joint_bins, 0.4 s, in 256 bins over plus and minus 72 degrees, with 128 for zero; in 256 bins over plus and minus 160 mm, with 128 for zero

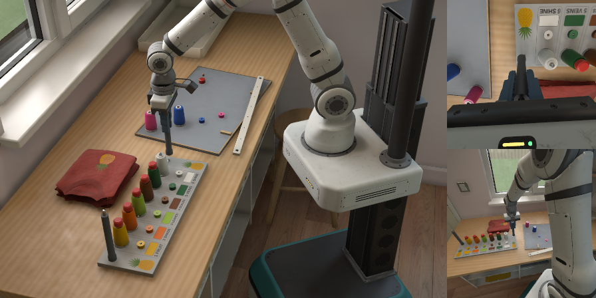R joints 17 21 112 0 47 -166, 517 -137 141, 0 0 -100, 50 86 0, 17. Torso joints 457. Base. Camera 820 1350 1176, -24 -76 -60, -95 32 -2

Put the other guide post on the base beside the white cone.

127 129 128 128 127 128 30 128 128 128 128
